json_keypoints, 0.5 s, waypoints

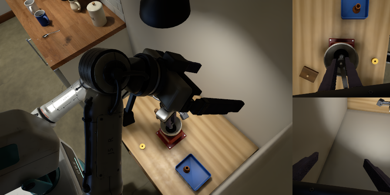R 554 -142 699, 77 -18 -62, 8 98 -18, 128. L 565 33 161, 1 -2 -100, -97 -25 0, 22. Base. Camera 325 -302 1092, 20 48 -85, 84 -53 -10
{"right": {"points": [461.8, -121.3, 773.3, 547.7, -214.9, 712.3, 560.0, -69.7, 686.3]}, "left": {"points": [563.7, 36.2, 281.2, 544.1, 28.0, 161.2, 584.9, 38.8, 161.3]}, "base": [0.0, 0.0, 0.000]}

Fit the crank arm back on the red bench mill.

{"right": {"points": [461.6, -121.4, 773.4, 547.5, -215.0, 712.4, 559.8, -69.8, 686.4]}, "left": {"points": [563.6, 36.2, 281.2, 534.4, 25.6, 161.2, 594.6, 41.4, 161.3]}, "base": [0.1, 0.0, 0.000]}
